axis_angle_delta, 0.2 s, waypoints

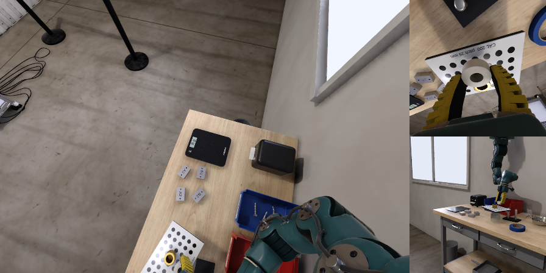R 233 193 156, 25 -7 -96, 27 96 0, 46. Base. Camera 216 -54 821, 10 -35 -93, -96 -29 0

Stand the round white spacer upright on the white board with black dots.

position: 0.0 0.0 -1.6; rotation: 0.56 0.83 0.08 0.4; gripper: 4.0
